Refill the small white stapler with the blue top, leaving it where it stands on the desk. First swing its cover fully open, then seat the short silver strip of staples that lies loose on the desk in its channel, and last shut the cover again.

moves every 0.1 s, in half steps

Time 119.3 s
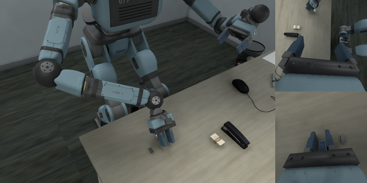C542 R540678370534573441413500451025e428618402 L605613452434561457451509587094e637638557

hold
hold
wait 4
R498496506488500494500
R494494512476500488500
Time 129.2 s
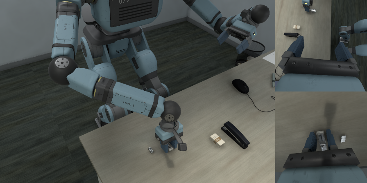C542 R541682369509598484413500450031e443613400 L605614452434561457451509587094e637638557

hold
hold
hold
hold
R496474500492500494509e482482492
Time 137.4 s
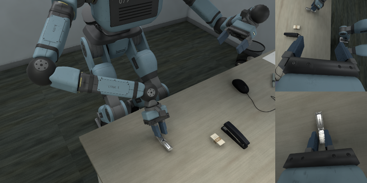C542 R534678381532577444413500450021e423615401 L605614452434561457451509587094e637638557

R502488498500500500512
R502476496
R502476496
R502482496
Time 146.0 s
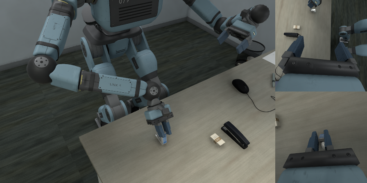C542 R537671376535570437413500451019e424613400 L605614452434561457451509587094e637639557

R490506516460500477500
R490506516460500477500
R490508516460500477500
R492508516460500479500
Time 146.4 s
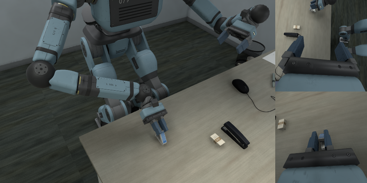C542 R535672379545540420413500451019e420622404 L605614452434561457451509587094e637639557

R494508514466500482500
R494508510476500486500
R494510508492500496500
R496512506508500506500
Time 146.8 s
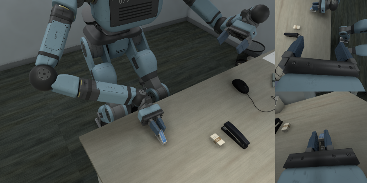C542 R534673382548520415413500451019e419627407 L605613452434561457451509587094e637638557

R496518506518500510500
R496520506520500510500
R496520504520500510500
R498518502518500510500
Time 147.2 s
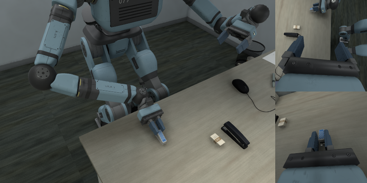C542 R533676383547531417413500451020e419626407 L605613452434561457451509587094e637639557

R500514500514500508500
R500512500510500506500
hold
R500506498
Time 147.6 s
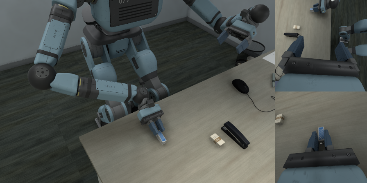C542 R533678383545540420413500451019e419626406 L605613452434561457451509587094e637639557

hold
hold
R500504498502500502526
R500502498
hold
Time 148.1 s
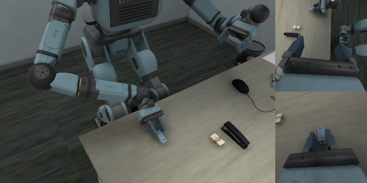C542 R533678383545540420413500451042e419625406 L605614452434561457451509587094e637639557

hold
hold
hold
hold
R498478504500500500540
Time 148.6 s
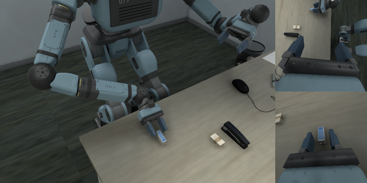C542 R533678383545541420413500451045e419625406 L605614452434561457451509587094e637638557

R494456510502500500540e490476490
R490446520508500504540e486466486
R486444526512500508526
R484448528516500508500
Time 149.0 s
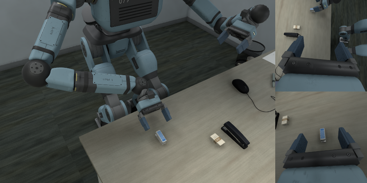C542 R531667387543546423413500451094e416619404 L605614452434561457451509587094e637639557

R484452528518500510500
R486462526516500510500
R490470522514500508500
R490476518512500506500
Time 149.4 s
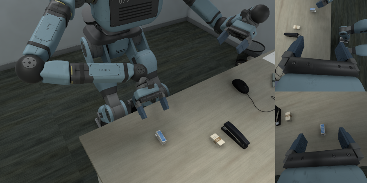C542 R528659392540557428413500451094e413613402 L605614452434561457451509587094e637639557

R492482512508500504500
R496490506
hold
hold
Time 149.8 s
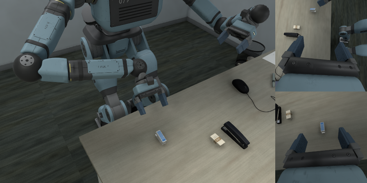C542 R526655395539561431413500451094e413612401 L605614452434561457451509587094e637639557

hold
hold
hold
hold
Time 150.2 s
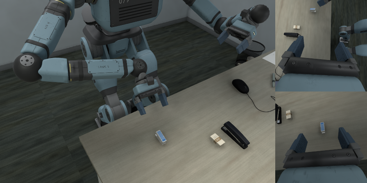C542 R526655395539561431413500451094e413612401 L605614452434561457451509587094e637638557

hold
hold
hold
hold
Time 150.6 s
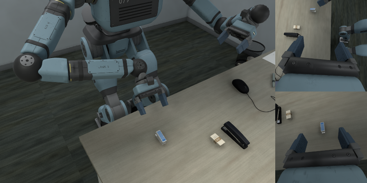C542 R526655395539561431413500451094e413612401 L605614452434561457451509587094e637638557

done
